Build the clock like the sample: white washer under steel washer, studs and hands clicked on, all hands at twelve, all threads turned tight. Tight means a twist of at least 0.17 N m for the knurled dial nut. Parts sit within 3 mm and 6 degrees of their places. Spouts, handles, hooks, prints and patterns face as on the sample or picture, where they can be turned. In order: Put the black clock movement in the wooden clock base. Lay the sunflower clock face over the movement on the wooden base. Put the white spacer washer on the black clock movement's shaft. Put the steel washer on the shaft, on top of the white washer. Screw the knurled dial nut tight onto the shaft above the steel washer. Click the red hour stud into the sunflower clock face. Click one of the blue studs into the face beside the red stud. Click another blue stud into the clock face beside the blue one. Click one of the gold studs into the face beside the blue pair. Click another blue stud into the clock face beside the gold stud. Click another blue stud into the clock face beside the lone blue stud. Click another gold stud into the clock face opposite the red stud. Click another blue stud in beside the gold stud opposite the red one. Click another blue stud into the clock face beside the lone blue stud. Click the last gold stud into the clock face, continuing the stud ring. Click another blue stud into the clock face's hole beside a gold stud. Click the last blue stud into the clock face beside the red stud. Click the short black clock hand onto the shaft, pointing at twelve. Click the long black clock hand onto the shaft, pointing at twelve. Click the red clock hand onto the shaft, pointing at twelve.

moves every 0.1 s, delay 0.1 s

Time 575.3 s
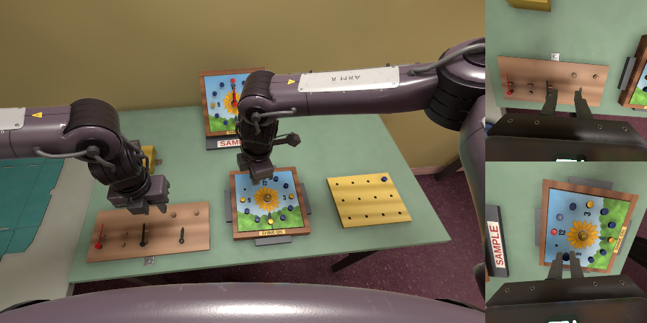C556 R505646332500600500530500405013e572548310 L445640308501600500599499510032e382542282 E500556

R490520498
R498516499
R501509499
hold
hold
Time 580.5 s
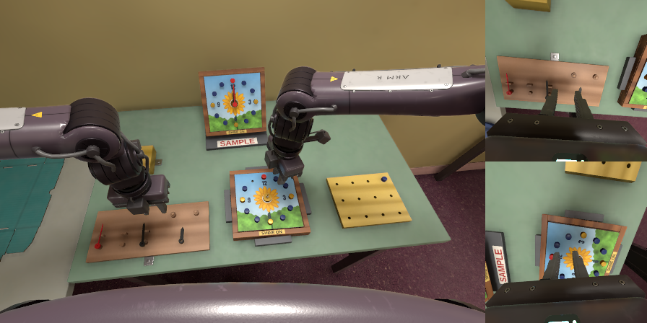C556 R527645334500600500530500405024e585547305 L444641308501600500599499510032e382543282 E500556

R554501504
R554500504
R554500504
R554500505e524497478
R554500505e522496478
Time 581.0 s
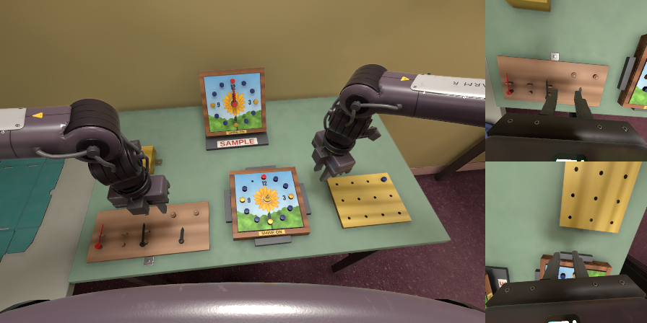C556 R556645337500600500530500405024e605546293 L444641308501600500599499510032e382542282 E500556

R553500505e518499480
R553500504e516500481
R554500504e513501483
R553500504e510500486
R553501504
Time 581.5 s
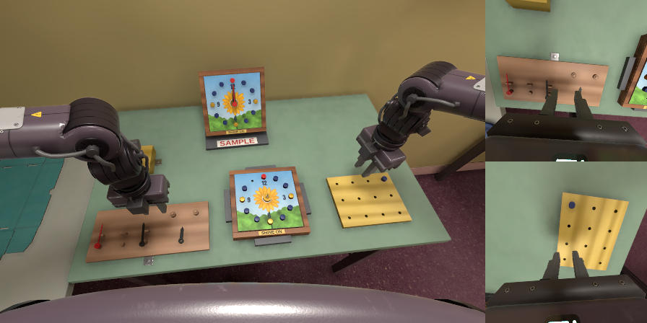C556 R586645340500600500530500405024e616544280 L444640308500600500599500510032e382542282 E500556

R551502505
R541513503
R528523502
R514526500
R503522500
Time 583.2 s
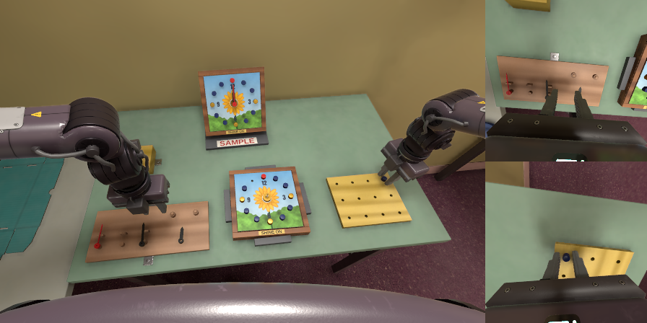C556 R608662342500600500530500405024e616551280 L444640308500600500599500510032e381542282 E500556

hold
R499499498500500500476
hold
hold
hold
hold
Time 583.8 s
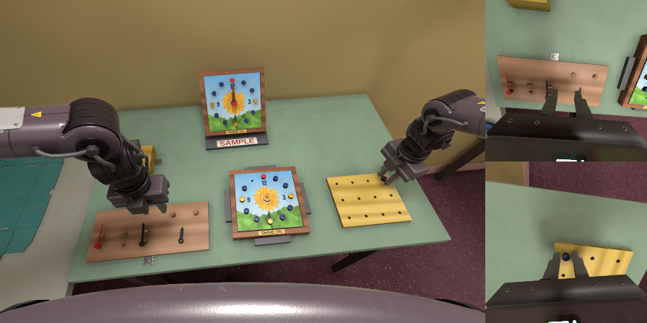C556 R608662342500600500530500405023e616551279 L444640308500600500599500510032e382542282 E500556

hold
hold
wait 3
R499487499
R496475499
R482472499
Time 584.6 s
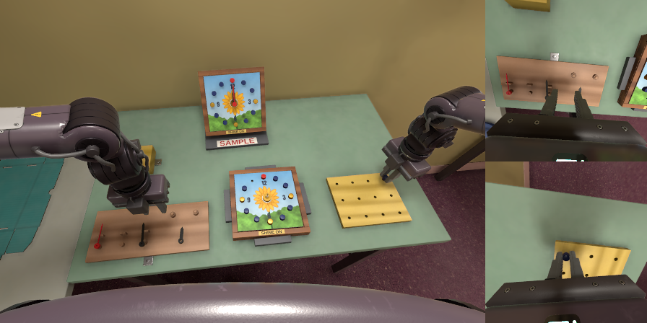C556 R608656342500600500530500405013e617549278 L444640308500600500599500510032e381542282 E500556

R468476498
R455486498
R448495497
R445499496500500500500
R445499497
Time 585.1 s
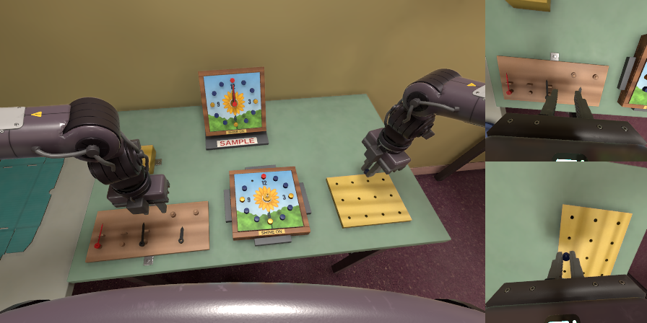C556 R587650341500600500530500405013e616548280 L444640308500600500599500510032e382542282 E500556

R445498497
R446498497
R446499497
R445499497e472502526
R446499497e469500526
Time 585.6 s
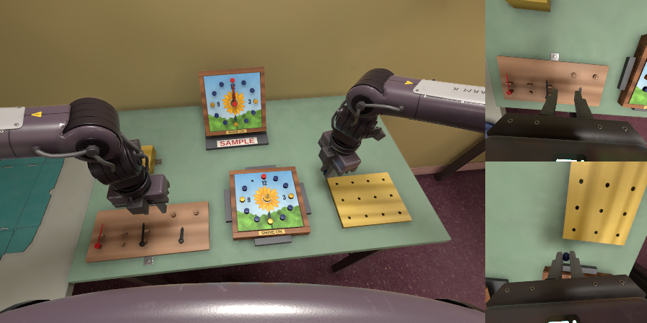C556 R553650340500600500530500405013e603549295 L444640308500600500599500510032e382542282 E500556

R446498497
R446498497
R447499497
R447499497
R448499497e456503518
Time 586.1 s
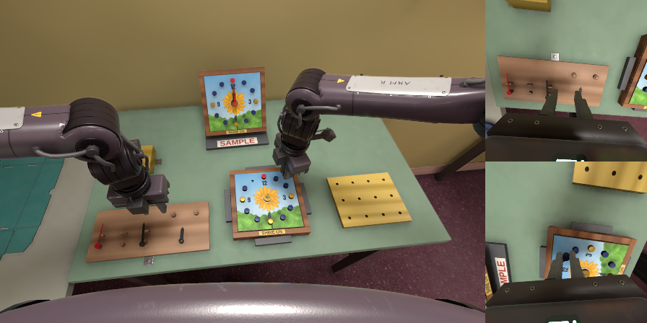C556 R527649339500600500530500405013e588551305 L444640308500600500599500510032e382542282 E500556

R454501497
R463504497
R477509498
R490512499
R499508499
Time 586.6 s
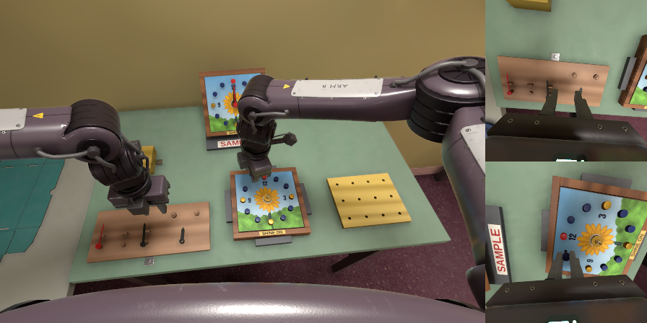C556 R507653338500600500530500405013e570555311 L445641308501600500599499510032e383542282 E500556

R501502499
hold
hold
hold
hold
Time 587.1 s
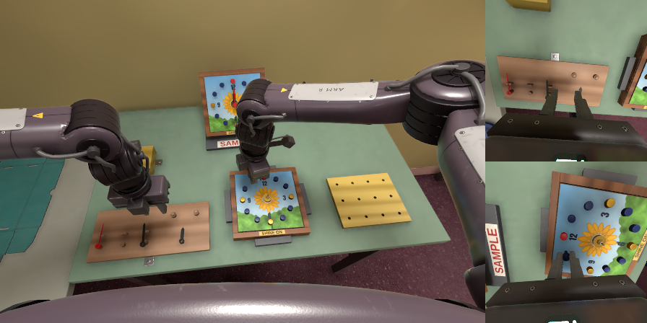C556 R506654338500600500530500405013e568556311 L445641308501600500599499510032e382542282 E500556

R502500499
R503500500
hold
R501499499
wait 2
R501501499
R501504499
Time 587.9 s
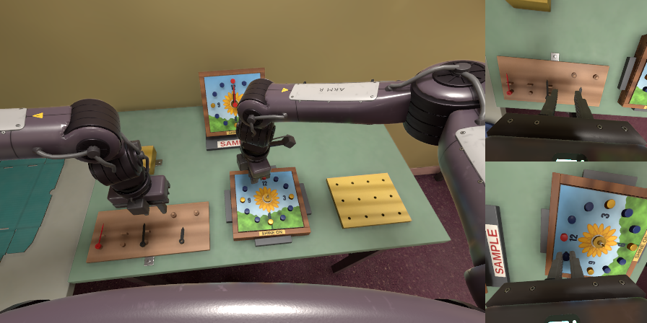C556 R506655338500600500530500405013e569556311 L445641308501600500599499510032e382542282 E500556

R501505499
R501504499
R501504499
R501504498
hold
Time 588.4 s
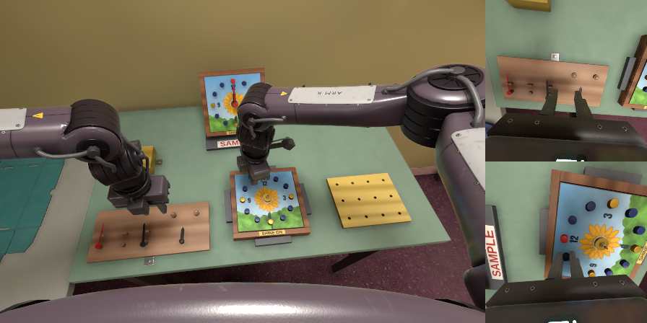C556 R506657338500600500530500405013e568558311 L445641308501600500599499510032e382542282 E500556

R501501499
R501501499
hold
R501502499
R501505499
R501509499
R501512499
R501513499
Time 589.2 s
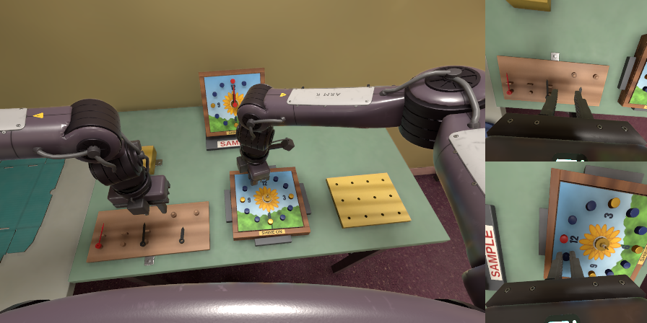C556 R506658339500600500530500405013e568558311 L445641309501600501599499510032e382543282 E500556

R501514499
R501513499
R501507499
R501501499
R501500499
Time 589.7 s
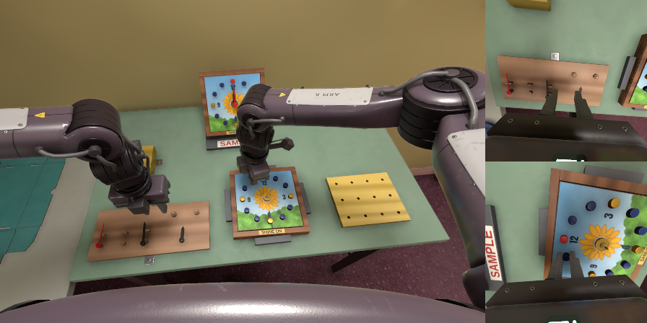C556 R506658339500600500531500405013e568558312 L444641309501600500599499510032e382543283 E500556

hold
hold
hold
R501500499500500500510
hold
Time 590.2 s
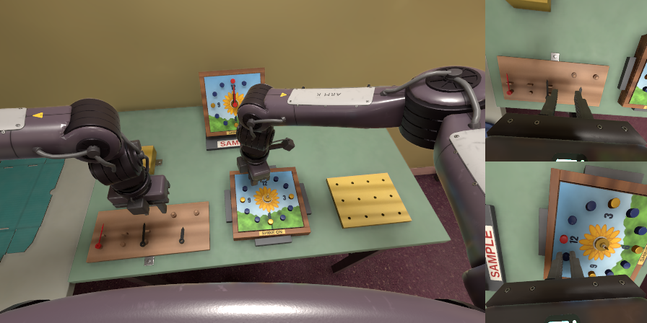C556 R506658339500600500530500405013e568558311 L445641308501600500599499510032e382542282 E500556

hold
hold
hold
hold
R501488499 L506505494500500500492
R502477499e503486501 L511512489499501500500
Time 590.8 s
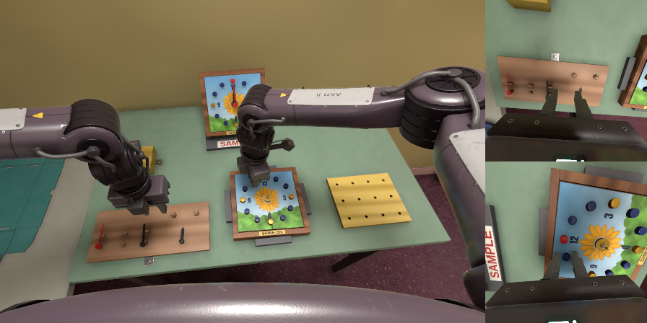C556 R507658338500600500530500405023e568558311 L445641308501600500599499510032e382542282 E500556

R508469497e508474500 L515518484498502501500
R518468495e518471497 L518520481497502500500
R533476493e529479492 L519520481497502500500
R545488490 L518520482497502500500
R550495489 L515516486
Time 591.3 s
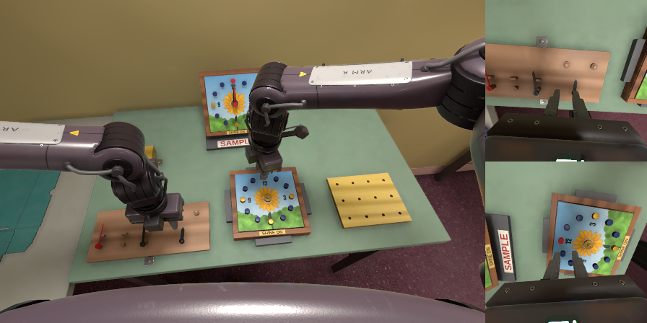C556 R515644337500600500530500405023e577547309 L453651300500600496600500507024e389547290 E500556

R550498489 L511512490500501500500
R550498489 L506506494
R549498489
R549498489e534496473
R549498489e533496470
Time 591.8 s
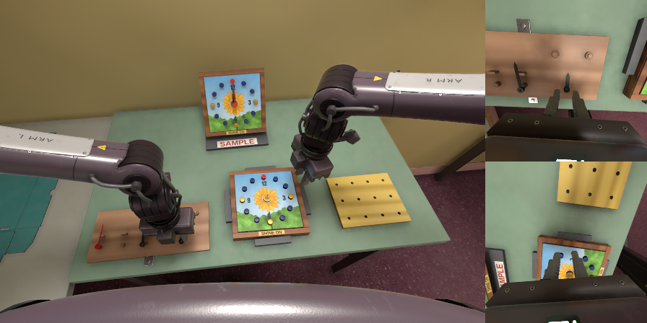C556 R541642331500600500530500405023e600545296 L457656296500600495600500506024e393551294 E500556

R549498489e530498469
R550498490
R549498490
R548499489
R543498490
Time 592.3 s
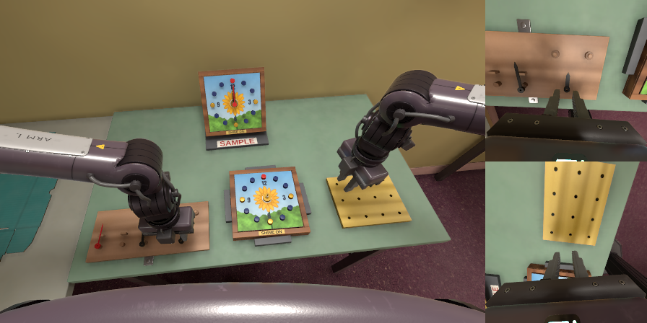C556 R569641326500600500530500405023e617544277 L457656296500600495600500506024e392551294 E500556

R537498491
R530498493 L499500499
R522499495
R511499498
R502499499
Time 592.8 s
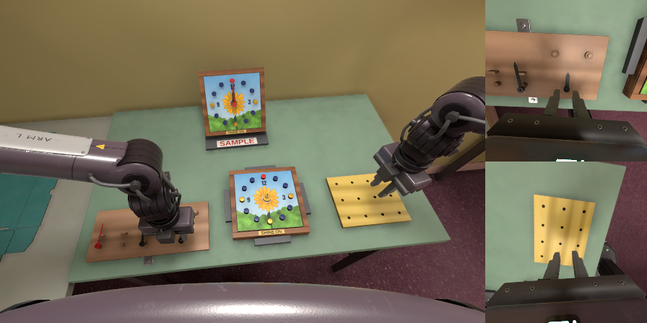C556 R588640322500600500530500405023e625546263 L457656296500600495600500506024e392551294 E500556

hold
hold
hold
hold
hold
R498499499
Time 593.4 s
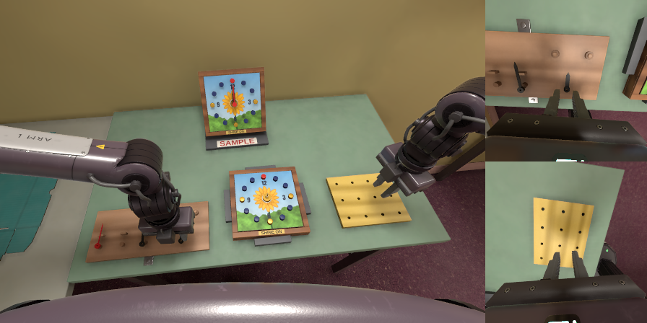C556 R589640322500600500530500405023e625546263 L457656296500600495600500506024e392551294 E500556

hold
hold
hold
L500507499
L500514498500499500500
R499499499 L500515498
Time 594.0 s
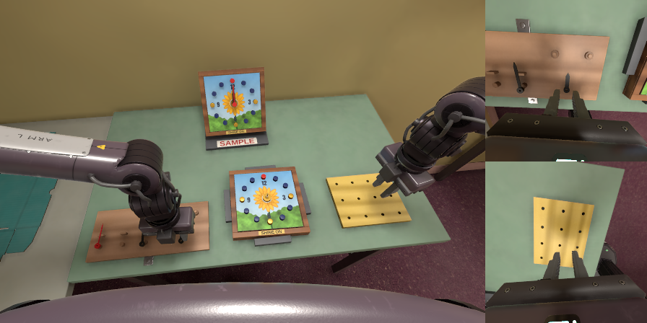C556 R589640322500600500530500405023e625546263 L457657296500600495600500506024e393552294 E500556

L500511499
L499506499
hold
hold
hold
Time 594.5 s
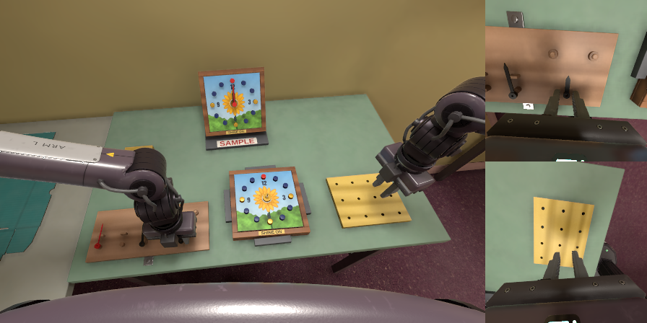C556 R588640322500600500530500405023e625546263 L457662296500600495600500506024e394555295 E500556

L500499499500500499476
hold
hold
hold
hold
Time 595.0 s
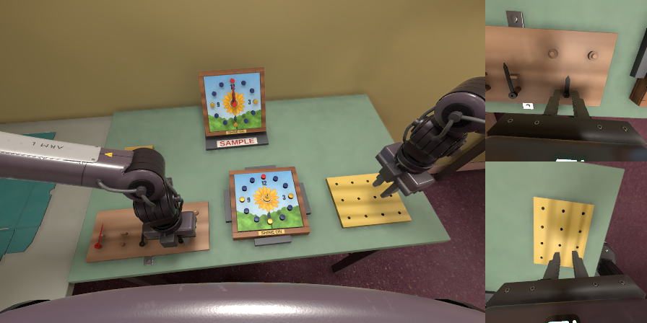C556 R588640322500600500530500405023e625546263 L457662296501600494600500506014e393555295 E500556

hold
hold
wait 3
L499489500
L500477500
L502466501
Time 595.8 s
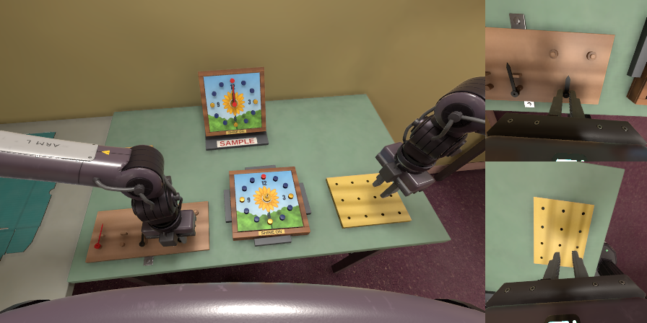C556 R588640322500600500530500405023e625546263 L457659296501600495600499506012e393554294 E500556

L507462504
L521469511501500501500
L536479517501499501500e534489526
L544488521501499501500e542492529
L546494521502499500500e544497525
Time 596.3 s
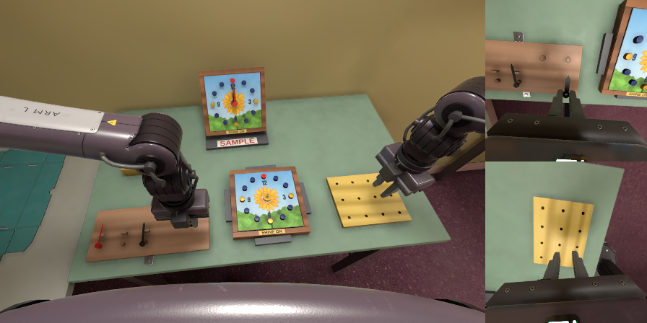C556 R588640322500600500530500405023e625546263 L471643303500600496600500507012e404545303 E500556

L546496521e544500521
L546496521e546498518
L545497521502499500500e550490514
L545497521e549491510
L545496521502500499500e546497506
